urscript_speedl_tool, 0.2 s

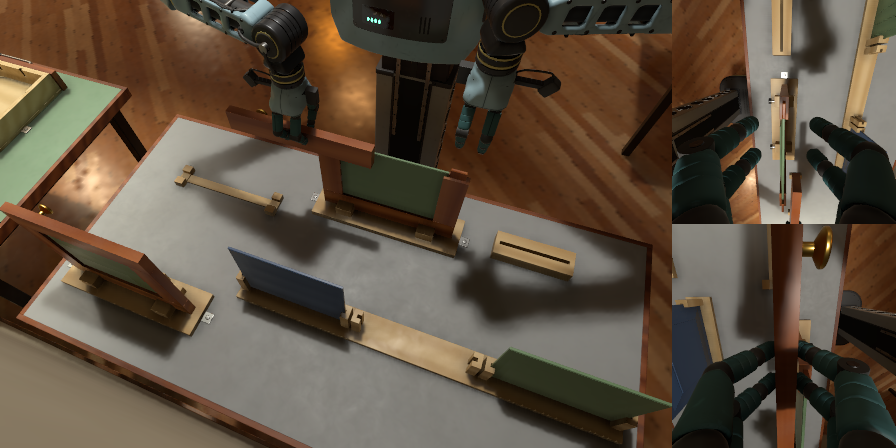R -116 637 602, -1 100 0, 38 1 93, 12, tips 19 -12 130, 19 16 131, -19 15 131, -19 -13 130. L 200 548 506, 0 100 0, -37 0 -93, 48, tips 18 32 131, 19 -32 131, -19 -32 132, -19 32 131. Base. Camera 910, -5 85 52, 100 6 0

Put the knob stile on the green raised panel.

speedl(in_tool([-0.230, 0.034, -0.063, 0.00, 0.00, 0.00]), a=5) # right
rq_move(255) # right
set_thumb([0.000, 0.000, 0.000]) # right
set_index([0.000, 0.000, 0.000]) # right
set_middle([0.000, 0.000, 0.000]) # right
set_ring([0.000, 0.000, 0.000]) # right
speedl(in_tool([0.000, 0.000, 0.000, 0.00, 0.00, 0.00]), a=5) # left
rq_move(145) # left
set_thumb([0.000, 0.000, 0.000]) # left
set_index([0.000, 0.000, 0.000]) # left
set_middle([0.000, 0.000, 0.000]) # left
set_ring([0.000, 0.000, 0.000]) # left
set_base([0.000, 0.000, 0.00])
